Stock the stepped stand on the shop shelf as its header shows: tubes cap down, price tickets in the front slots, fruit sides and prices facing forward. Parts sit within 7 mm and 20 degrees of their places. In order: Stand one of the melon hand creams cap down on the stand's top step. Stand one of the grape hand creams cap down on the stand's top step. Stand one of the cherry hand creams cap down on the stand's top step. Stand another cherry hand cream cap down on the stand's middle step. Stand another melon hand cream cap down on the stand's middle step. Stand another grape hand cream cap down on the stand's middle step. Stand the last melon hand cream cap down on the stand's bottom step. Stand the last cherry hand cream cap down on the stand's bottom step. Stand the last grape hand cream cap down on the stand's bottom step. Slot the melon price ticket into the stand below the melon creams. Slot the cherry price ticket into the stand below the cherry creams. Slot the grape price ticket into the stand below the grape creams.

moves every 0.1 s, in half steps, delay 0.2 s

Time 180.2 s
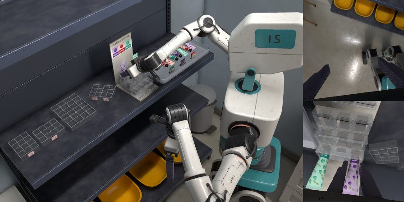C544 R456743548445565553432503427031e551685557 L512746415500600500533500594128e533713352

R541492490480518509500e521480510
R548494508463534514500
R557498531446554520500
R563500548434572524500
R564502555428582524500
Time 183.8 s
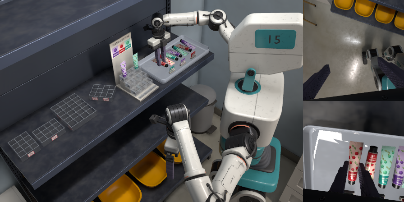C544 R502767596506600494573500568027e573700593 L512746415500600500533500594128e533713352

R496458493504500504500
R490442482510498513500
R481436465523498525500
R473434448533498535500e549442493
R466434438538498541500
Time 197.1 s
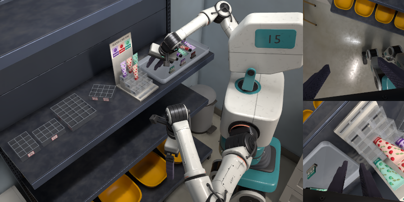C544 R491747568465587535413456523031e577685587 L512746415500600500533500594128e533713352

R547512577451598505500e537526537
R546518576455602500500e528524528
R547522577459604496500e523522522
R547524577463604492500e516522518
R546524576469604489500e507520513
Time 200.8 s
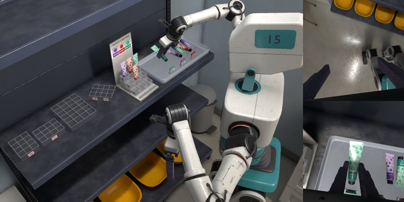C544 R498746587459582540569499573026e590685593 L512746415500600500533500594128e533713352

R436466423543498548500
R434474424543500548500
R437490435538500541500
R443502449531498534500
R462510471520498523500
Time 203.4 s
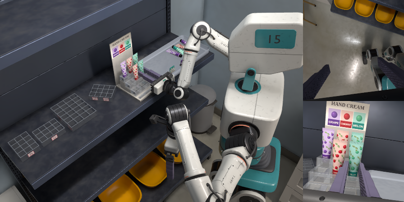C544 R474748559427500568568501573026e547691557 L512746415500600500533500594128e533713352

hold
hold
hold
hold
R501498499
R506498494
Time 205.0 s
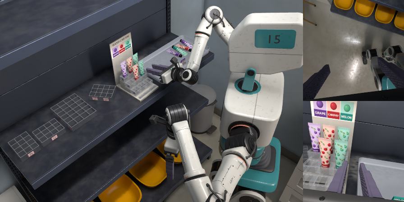C544 R489747566434542562569501573031e573681581 L512746415500600500533500594128e533713352

R550502580450500451500
R554510585452502449500
R559518589453502448500
R563526596454500449500
R566530601457500452500
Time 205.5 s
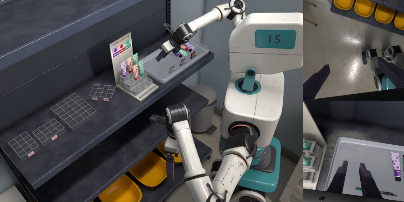C544 R503748588467589531570502571031e595690598 L512746415500600500533500594128e533713352

R564530600466502461500
R560528593474502469500
R546522570483502477500
R529514545491502486500e482504496
R513506521499500493500
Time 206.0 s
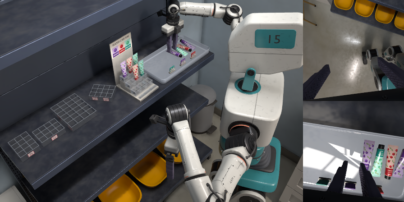C544 R520756614502600497571501570031e591699601 L512746415500600500533500594128e533713352

hold
hold
R499500501500500500500
hold
R500500500
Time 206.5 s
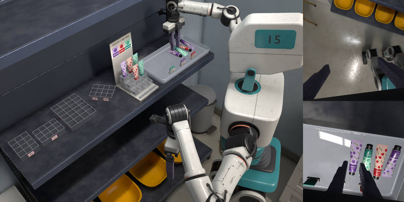C544 R523757618507600494571499570031e590698601 L512746415500600500533500594128e533713352

R500502500
R500514500
R501528499500502500500
R501540499
R499542499500502500500
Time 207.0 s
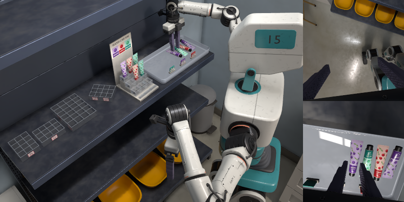C544 R523760617507600494572500570031e590700601 L512746415500600500533500594128e533713352

R499534499
R499520499500500500488
R500508500
hold
hold
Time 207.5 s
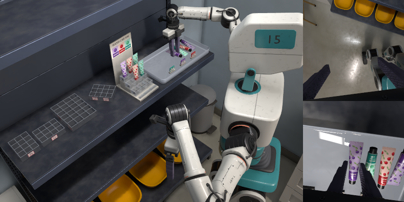C544 R522767617507600494572500569027e591702602 L512746415500600500533500594128e533713352

hold
R500490500
R499476499501500501490
R491458486506500506500
R484448468511500511500
R470448439520498523500
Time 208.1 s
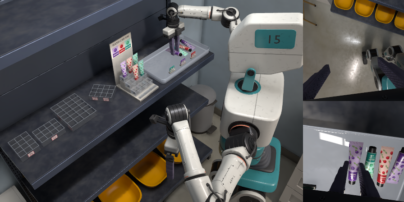C544 R522762616505600495572500569026e591701602 L512746416500600500533500594128e533713352

R456454414528498531500
R447456400533498535500
R444458394533498538500
R443458393534498539500
R444460391536498538500
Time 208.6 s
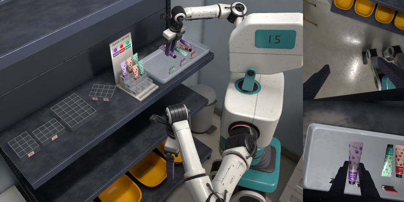C544 R510749593476594523571501570026e597693600 L512746415500600500533500594128e533713352

R444460391534498537500
R441460394534498537500
R436466400536498538500
R427476406536498538500
R415486413536498538500
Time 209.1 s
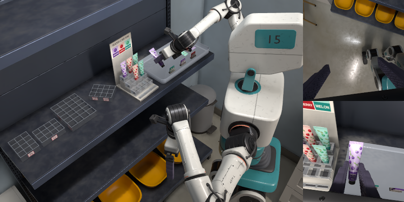C544 R493739564446567551570501572026e581678583 L512746415500600500533500594128e533713352

R406494419536498538500e392498373
R403498427534498537500e400516373
R409500438531498534500
R423508469523498525500
R439512502514498514500
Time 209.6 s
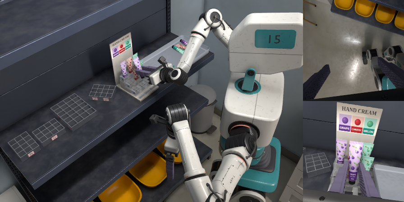C544 R469737543430526566569501573026e553679551 L512746415500600500533500594128e533713352

R459510519
R477508520
R490504516
hold
hold
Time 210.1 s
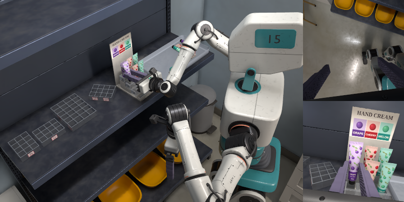C544 R459739544427517567568500574026e548685547 L512746415500600500533500594128e533713352

hold
R503508500497502503500
R504518499496502504500
R504524496
R504524496
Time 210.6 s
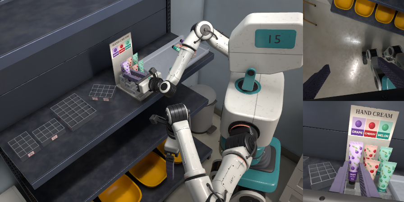C544 R459741545428517567568503573026e547687547 L512746415500600500533500594128e533713352

R500520500501500501500
R497514503503500506500
R501514499510500513500e486518475
R506516494517500520510
R506514494516500515505
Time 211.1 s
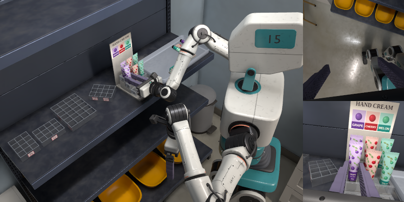C544 R459746544427512567568504573026e544691544 L512746415500600500533500594128e533713352

R504508496510500510500
hold
hold
hold
hold
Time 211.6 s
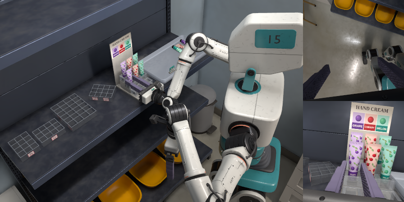C544 R460748543426500568568504574031e541695540 L512746415500600500533500594128e533713352

hold
hold
hold
hold
hold
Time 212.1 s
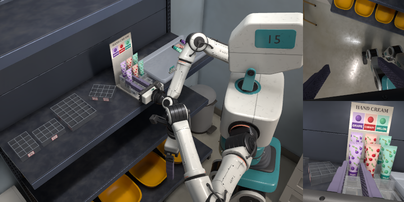C544 R460748543426500568568504573031e541695540 L512746415500600500533500594128e533713352

hold
R504498496
R513496490
R523494483
R532494479499500499500
R545494497496500496500
R557494525493502490500
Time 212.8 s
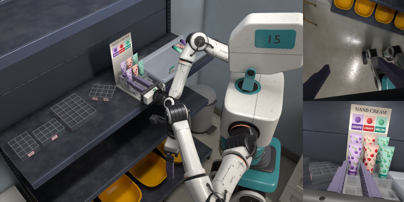C544 R464747540426500568568504574031e542693539 L512746415500600500533500594128e533713352

R571498559489502486500e541452566
R581500583486500483500e561444592
R585502596483500480500e578448606
R583504601481502479500e594458613
R576508606483502480500e610470614
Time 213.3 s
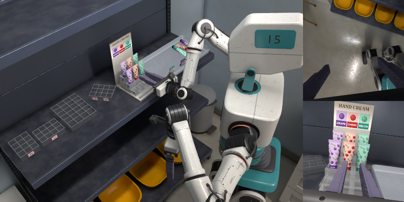C544 R482747553427515567568503574031e556681559 L512746415500600500533500594128e533713352

R570512608483502480500e625486612
R566514610483502477500e639502607
R561514609484500479500e649528605
R556514600484500482500e646570605
R551514593486502483500e635604594
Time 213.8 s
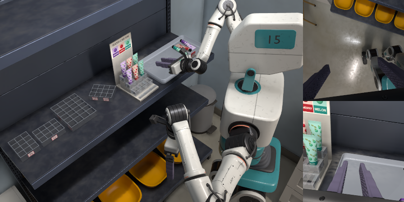C544 R502749583433540562568501573031e592679589 L512746415500600500533500594128e533713352

R552512596486502483500e629624571
R554512601484502482500e621644552
R559514603484500482500e599652528
R559516603486500480500e572628509
R551514590489502483500
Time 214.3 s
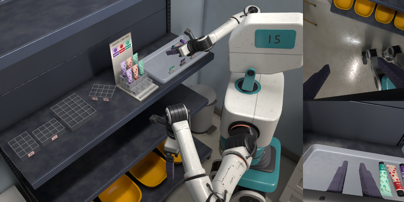C544 R517752609441559555569501573031e626715607 L512746415500600500533500594128e533713352

R537510565493502487500
R520504537496500493500
R509500517
hold
hold
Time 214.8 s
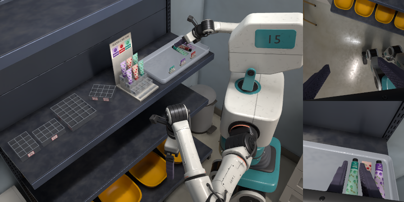C544 R527755627448570548568500573031e633728606 L512746415500600500533500594128e533713352

hold
R499514499
R499528499
R499540499
R499544499
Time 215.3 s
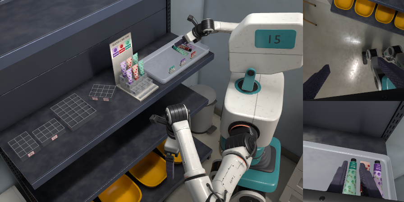C544 R527757627448570549569500573031e634729606 L512746415500600500533500594128e533713352

R500534500
R500520500500500497488
R500510497
R499502499500500500500
R500500500
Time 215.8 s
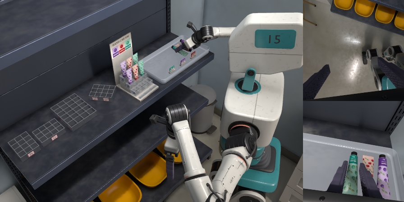C544 R527765627449571549569499573031e634730606 L512746415500600500533500594128e533713352

hold
hold
R500498500
R500490500500500500490
R499478499500498500500
R496464490506492494500
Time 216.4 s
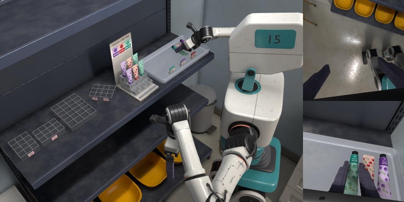C544 R527765627449571549569499573026e634730606 L512746415500600500533500594128e533713352

R489454477514482486500
R474460452527462473500e462454510
R464470431539444460500e446444509
R456480417546432453500
R453478411549426450500
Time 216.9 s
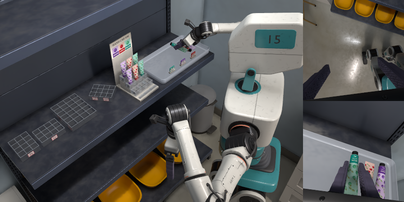C544 R523756619449571549550478584026e626720608 L512746415500600500533500594128e533713352

R453482411549424450500
R453482411549424450500
R454482413549424450500e421426472
R454482410549424450500e423424464
R454480410548422452500
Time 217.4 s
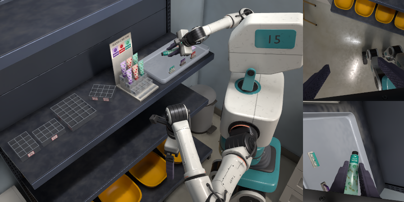C544 R510750595450572547469434568026e604700604 L512746415500600500533500594128e533713352

R453480411548422452500
R453482411548422452500
R453482411549422453500
R449486415549422453500e430460434
R444492420546422453500e433468431
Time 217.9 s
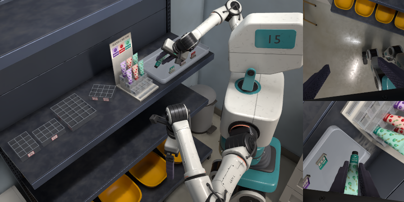C544 R497745571451575545415449491026e583685590 L512746415500600500533500594128e533713352

R444500434541430459500
R450508451532444467500
R463512475521464481500
R480512492510484493500
R493508501503494497500
